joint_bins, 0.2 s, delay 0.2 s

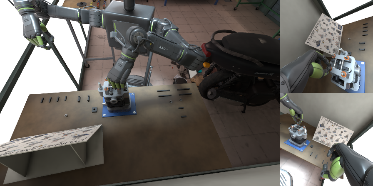R joints 116 72 -76 107 110 -84 27, 407 -270 1094, -9 24 -97, 94 35 0, 15, tips 17 26 107, 17 68 108, 7 43 74, -10 40 66, -21 39 59. L joints 96 35 -66 103 75 -88 41, 501 85 1029, 2 1 -100, -91 42 -1, 0, tips 7 -39 125, 24 -57 125, 7 -45 69, -10 -41 63, -22 -41 56. Torso joints 299. Base. Camera 822 246 1498, -54 -10 -83, -24 97 3

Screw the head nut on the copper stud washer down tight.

128 128 128 128 128 128 128 42 128 128 128 128 128 128 128 128 128 128 128 128 128 128 128 128 128 128 128 128 128 128 15 134 132 128 122 124 128 128 128 128 128 128 128 128 128 128 128 128 128 128
